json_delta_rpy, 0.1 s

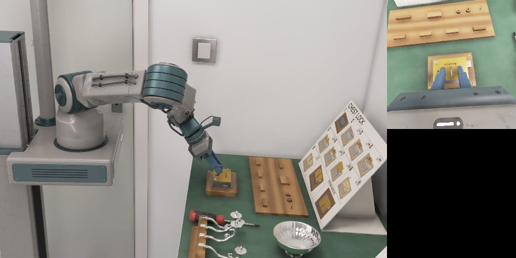R 497 21 72, 59 -7 -81, -11 -99 0, 26. Base. Camera 328 -1328 779, 6 92 -39, 100 -4 4

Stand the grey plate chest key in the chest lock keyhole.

{"arm": {"position": {"x": 0.5, "y": 0.0, "z": 10.4}}}
